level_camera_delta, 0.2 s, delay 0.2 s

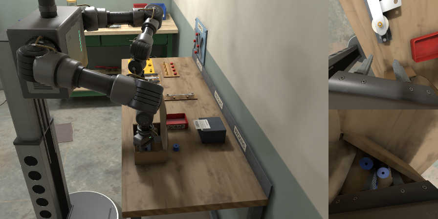R -69 875 1060, 0 100 0, -62 0 -79, 36. L -122 777 1348, -1 100 0, 92 1 -40, 56. Base. Camera 1742, 1 52 86, 100 -1 0

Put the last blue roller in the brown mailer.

R501493501500500500505 L500499500 B500500500
